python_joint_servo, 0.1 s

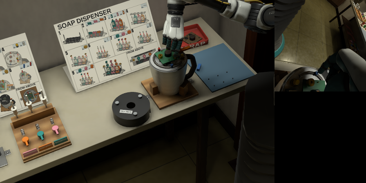R joints 19 47 102 88 -105 -78, 413 -347 1029, 14 0 -99, -16 99 -2, 23, tips 15 21 125, 15 74 126, 6 44 74, -10 41 66, -21 39 60. Torso joints 452. Base. Camera 202 1001 2150, 19 -69 -70, -98 -20 -7
arm.servo_j([0.332, 0.822, 1.781, 1.535, -1.829, -1.370])
arm.gripper.move(0.023)
arm.move_thumb(0.015, 0.021, 0.125)
arm.move_index(0.015, 0.074, 0.126)
arm.move_middle(0.006, 0.044, 0.074)
arm.move_ring(-0.010, 0.041, 0.066)
arm.move_little(-0.021, 0.039, 0.060)
torso.move(0.452)
base.move(0.000, 0.000, 0.000)

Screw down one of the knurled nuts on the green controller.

arm.servo_j([0.377, 0.773, 1.711, 1.536, -1.937, -1.549])
arm.gripper.move(0.013)
arm.move_thumb(0.015, 0.029, 0.125)
arm.move_index(0.015, 0.068, 0.126)
